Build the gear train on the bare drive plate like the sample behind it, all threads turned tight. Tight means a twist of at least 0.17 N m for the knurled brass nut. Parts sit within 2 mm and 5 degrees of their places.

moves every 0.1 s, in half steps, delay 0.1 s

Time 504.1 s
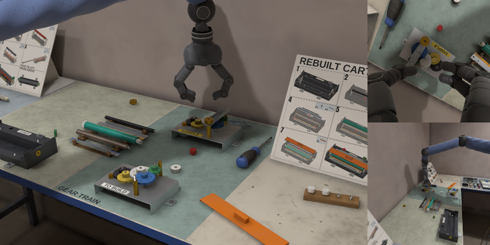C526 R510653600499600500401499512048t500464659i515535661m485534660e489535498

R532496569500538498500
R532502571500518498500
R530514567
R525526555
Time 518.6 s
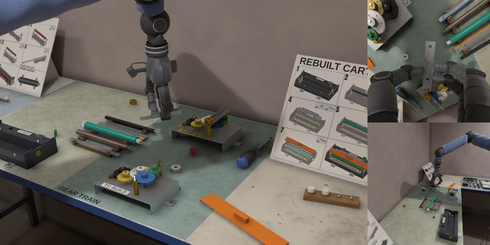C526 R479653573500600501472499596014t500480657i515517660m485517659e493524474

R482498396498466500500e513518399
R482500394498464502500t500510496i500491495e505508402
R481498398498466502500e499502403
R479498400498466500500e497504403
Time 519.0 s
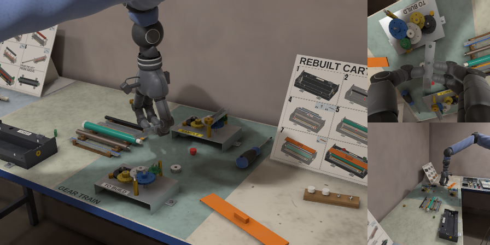C526 R476653547500600501445499583014t500480658i515517659m485517659e495525452

R483502406498466500500e494508409
R486510418498466500500e493510423
R486520434498466502500
R490526459498472502500
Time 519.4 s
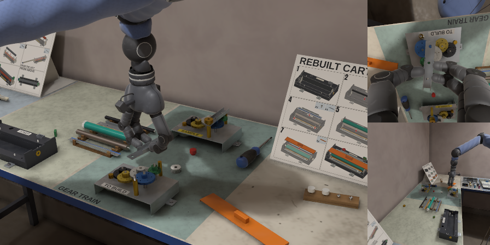C526 R473654529500600501427500569014t500480658i515517659m485517659e493526432

R494528477498478500500
R495522491498488500500
R496514498
R498504498500500500500
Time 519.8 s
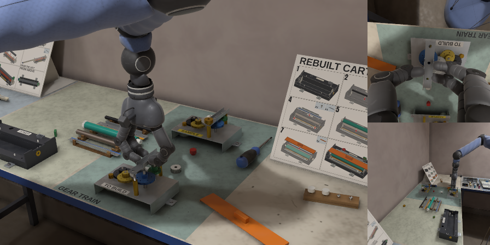C526 R471661523500600500417500555014t500480658i515517659m485517659e494530428

hold
R496496500
hold
hold
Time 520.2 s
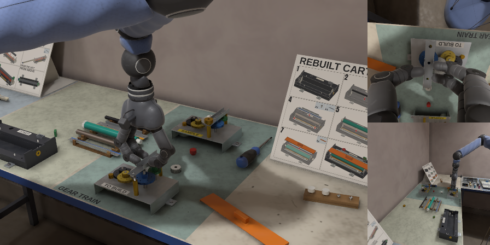C526 R471661523500600500417500555014t500480658i515517659m485517659e494531428

hold
hold
R498498500
R500502500500498498500
R502506502500496498500
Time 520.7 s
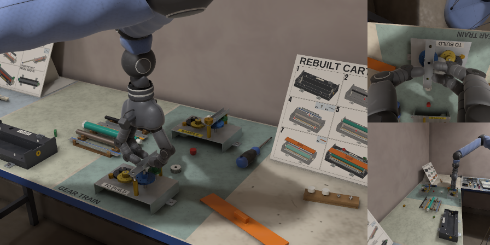C526 R472662523500600500417500555014t500480658i515517659m485517659e494531428

R500506502
R498504502
R498502500500500500500
hold
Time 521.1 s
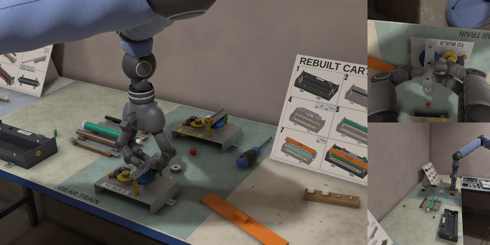C526 R472663523500600500416500554014t500480658i515517659m485517659e494532428

R498498502
hold
R496498502
R496498500
R496500500
R496500498
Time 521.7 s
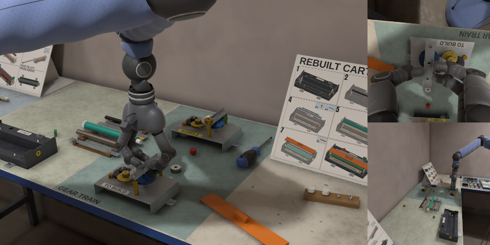C526 R472664523500600500416500554014t500480658i515517659m485517659e494532429

R498498498
R500498500
R500498502
hold
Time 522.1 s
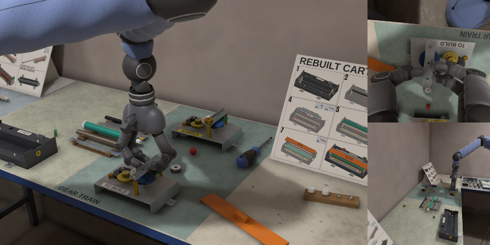C526 R472664523500600500416500554014t500480658i515517659m485517659e494533428

R498498502
R496500502t500511494i500491496
R496498500
hold
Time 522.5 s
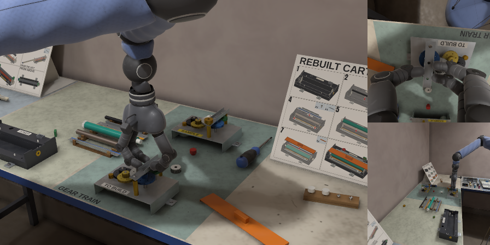C526 R472665523500600500416500554014t500480658i515517659m485517659e494533429

hold
hold
R498498502
R498502502
R496504500
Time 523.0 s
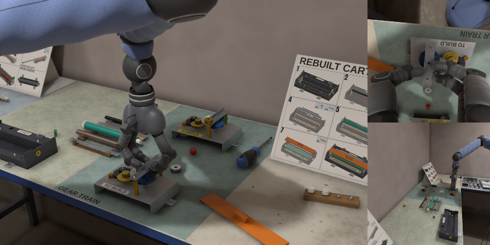C526 R472665523500600500416500554014t500480658i515517659m485517659e494533429

R496502500
R498502502
R498502502
R498502500
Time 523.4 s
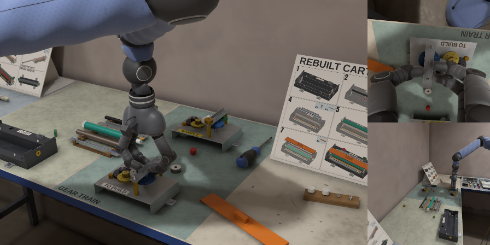C526 R472666523500600500416500554014t500480658i515517659m485517659e495534429

R498502500
R498504500
R498498500
hold
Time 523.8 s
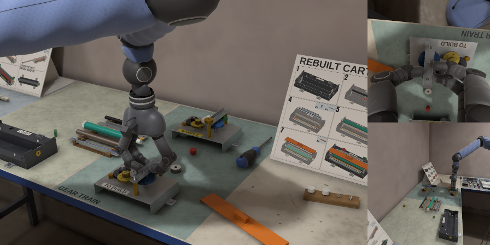C526 R472666523500600500416500554014t500480657i515517659m485517659e495534429

hold
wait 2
Rt500509496i500492497
Rt500504498i500496499m500496499
Rt500499500i500500501m500500501
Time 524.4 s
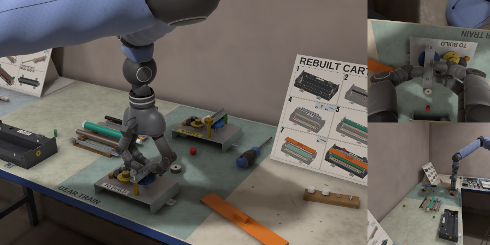C526 R472666523500600500416500554014t500480658i515517659m485517659e495534429

Rt500498500i500501500m500502500
R498498500t500497500i500503500m500503500
R498494500t500496500i500504499m500504499
R498476500t500496500i500505499m500505499
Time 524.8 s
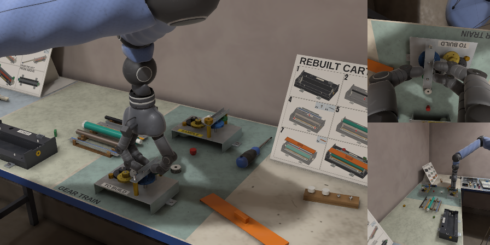C526 R472666523500600500416500554019t500478658i515519660m485519660e495534429

R495454506500502500500i500504500m500504500
R492440525t500499501
R487440551500504500500e498466540
R486458581e501464578
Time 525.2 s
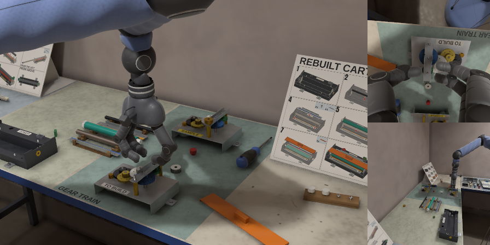C526 R472658525500600500416500555027t500474658i515524659m485524659e494530429

R483480601498504500500
R480492607
R480496607500504500500
R480498605502504498500e499502600
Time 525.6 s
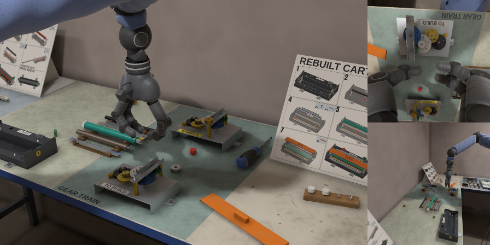C526 R469653545500600499418500557028t500474659i515524660m485524660e494524450

R480496605502504498500e493498600
R480496609502504500500e489502601
R482498607502504500500e487508597
R482498607502504498500e483508597
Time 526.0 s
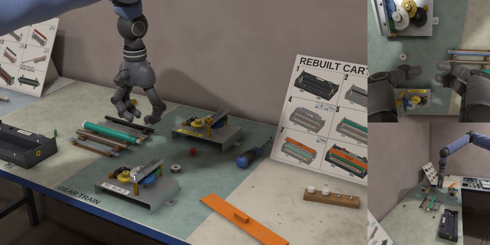C526 R465653566500600499420500560028t500474659i515524660m485524660e493524474

R480498607502504498500e479510596
R480498607502504500500e475512596
R482496605502504500500
R482496607502504498500
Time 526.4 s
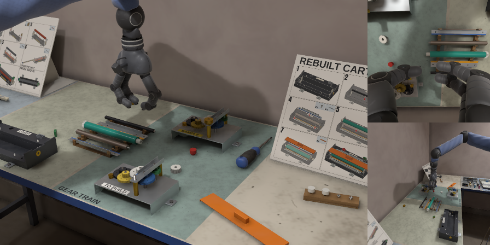C526 R462653589500600499421500562028t500474659i515524660m485524660e488525496

R480498607500504498500
R480498607502504498500e457514594
R480498607502504498500e453510590
R480496607502504498500
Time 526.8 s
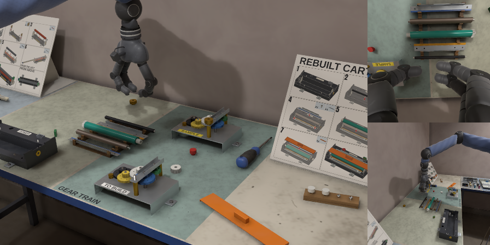C526 R458653616500600499424500565028t500474659i515524660m485524660e479527517

R482496607502504498500
R482498607502504498500
R482498607
R480500607502502498500e425522593
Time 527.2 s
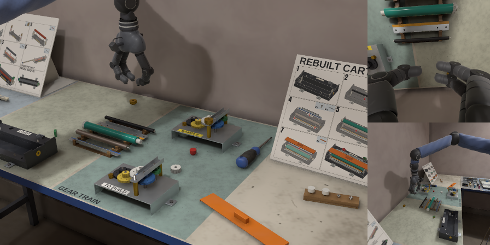C526 R454653640499600499426500567028t500474659i515524660m485524660e467531538

R480506605
R483522593502502498500
R487542577
R492558547
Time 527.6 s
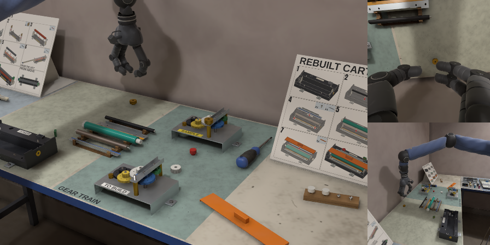C526 R451655662499600499427500568028t500474659i515524660m485524660e451537557

R499564514
R500556498
R500540496
R498526498
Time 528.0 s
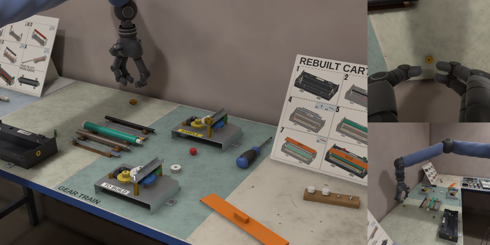C526 R450668668500600499427500569028t500474659i515524660m485524660e445548564

R500514498
hold
R498500498
hold
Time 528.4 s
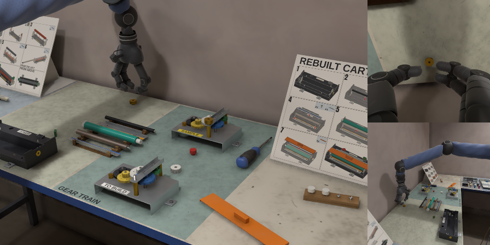C526 R450673668500600500427500569028t500474659i515524660m485524660e446550564

hold
R494518497e493514507
R492538495
R495546493
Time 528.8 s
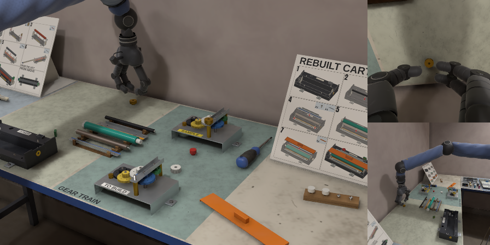C526 R449675668500600500427500569028t500474659i515524660m485524660e446551564

R496544496
R496530498
R496518500
hold
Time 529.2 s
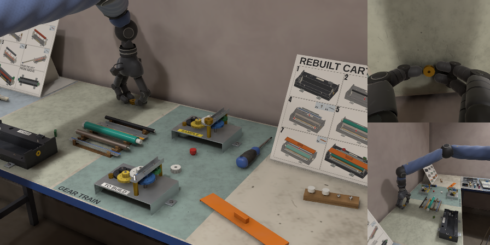C526 R449684667500600500427500569028t500474659i515524660m485524660e445557565

hold
R498498498
hold
Rt500505500i500496501m500496501
Rt500506500
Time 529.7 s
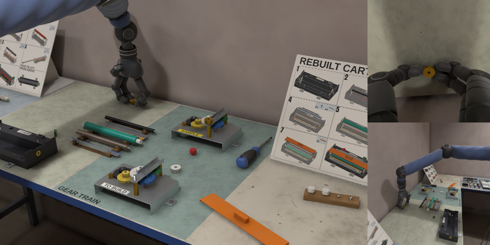C526 R449685667500600500427500569027t500474659i515524660m485524660e445558565

Ri500495500m500495500
Rt500503500i500495500m500495500
Rt500502500i500495500m500495500
Rt500498500i500495500m500499500
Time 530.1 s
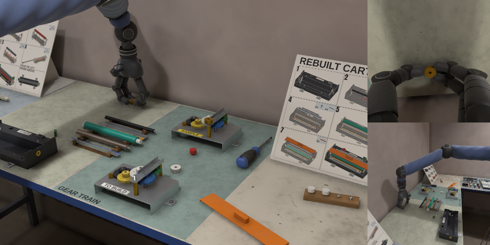C526 R449685667500600500427500569016t500480659i515518660m485518660e445558565

Rt500499500i500499500m500499500
Rt500502498i500499499m500498499
Rt500506497i500498498m500496498
hold
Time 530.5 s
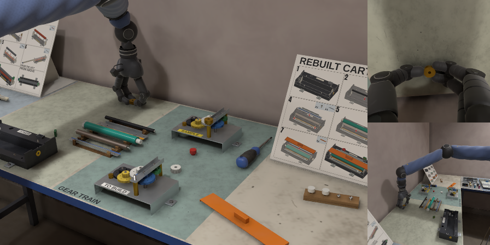C526 R449685667500600500427500569015t500480658i515517660m485517660e445558565

Ri500497498m500496498
R498500500i500496499
hold
Rt500504499m500496499
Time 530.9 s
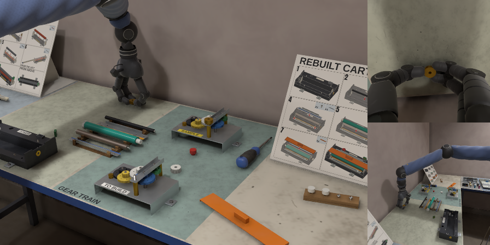C526 R449685667500600500427500569013t500481658i515516659m485516659e445558565

Rt500505498
Ri500496499m500495499
Rt500506497i500495498m500495498
hold
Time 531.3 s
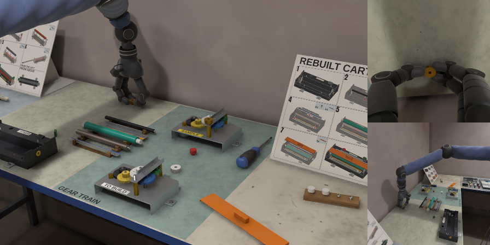C526 R449685667500600500427500569012t500481658i515516659m485516660e445558565

Rt500507497i500494498m500494498
R498494500
R498480498
R498462498
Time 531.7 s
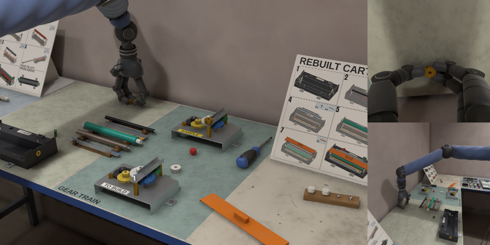C526 R449684667500600500427500569012t500482658i515516660m485516660e445558565

R498438498
R498418498
R498404496
R497400492e499440492
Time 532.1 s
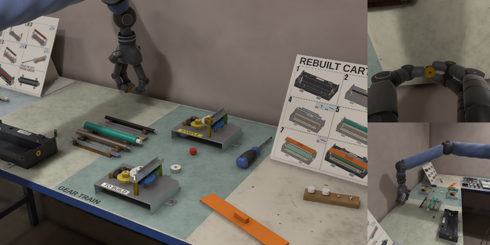C526 R449670667500600500427500569012t500482658i515516660m485515660e447550563

R501414464498500500500
R507436430498498500500
R511464407500488500500
R512486395498476502500
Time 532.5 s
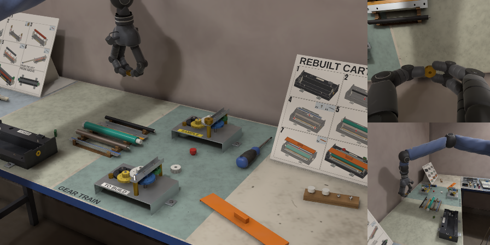C526 R450653657501600500426501567012t500482658i515516660m485515660e454536554

R510496390498460502500e562470421
R510498392498446502500e554462421
R508500392496438502500e547466422
R508500390496438502500e541468425
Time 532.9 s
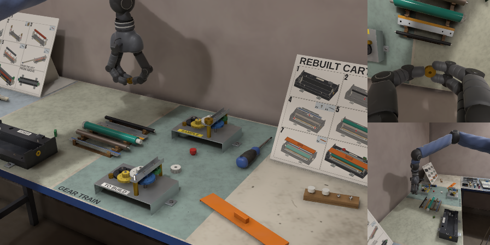C526 R453652634501600501408501539012t500482658i515516660m485515660e468527535

R508500392498438502500e539468421
R510498394498438502500e533466423
R510498392498438502500
R510498392498438500500
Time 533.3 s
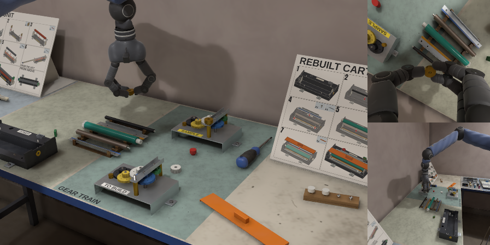C526 R455653614501600501400501499012t500482658i515516660m485515660e477519517

R510498394498438500500
R508498396496440502500e521474424
R508498396496440502500e517472421
R508498396498438500500e518476415
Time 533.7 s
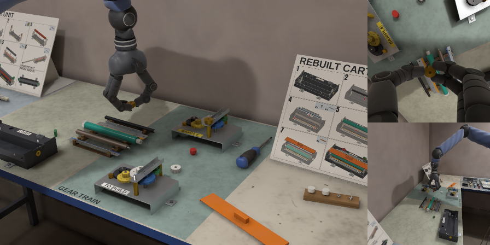C526 R457653587500600500414501449012t500482658i515516660m485515660e482512499

R510498394498438500500e520486410
R510496396498440502500t500506498i500494497m500494497e529512400
R508496394498438502500e532528391
R508498394498438500500e531538386
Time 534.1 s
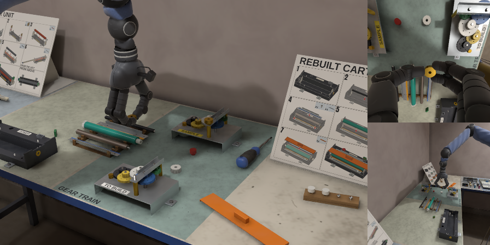C526 R460653567500600501442501419012t500481658i515516660m485515660e487509478

R508498396498438500500e522530390
R510498396498440500500e510514392
R507496398498440500500e500502396
R507496398498438500500e494500395
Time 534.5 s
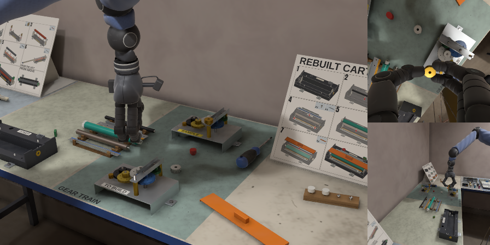C526 R463653541500600501491501400012t500481658i515516660m485515660e491514453

R507498400498438500500
R509502406498438500500
R507512424498438500500e503556406
R504520440498440500500e510590415
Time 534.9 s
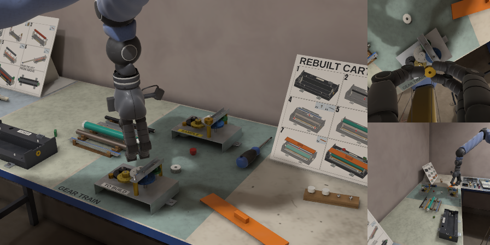C526 R465653519500600501537501407012t500481658i515516660m485515660e489515430

R502528462498452500500e509574447
R500528482498466500500
R497520494498480498500
R496510500
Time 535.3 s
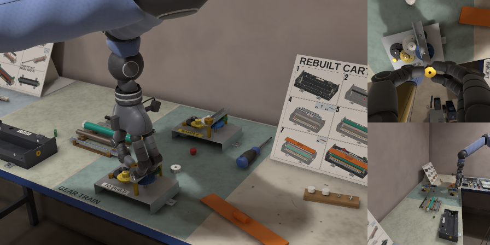C526 R466659512500600500564500423012t500481658i515516660m485515660e491528418

hold
R498500500
hold
hold
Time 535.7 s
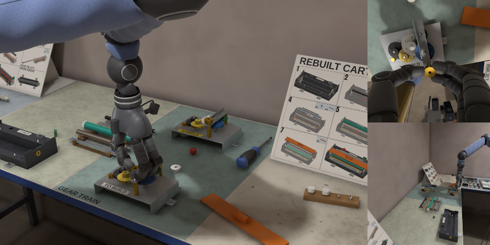C526 R466661511501600500566499425012t500481658i515516660m485515660e491529418

hold
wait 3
R496496502
hold
hold
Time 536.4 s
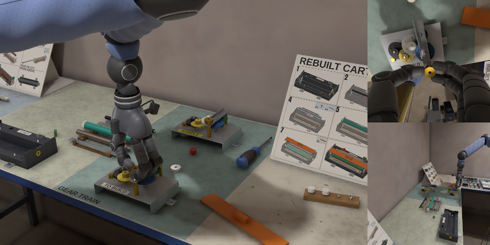C526 R465661512501600500566499425012t500481658i515516660m485515660e492529419

hold
R492498503
R487500507
hold
hold
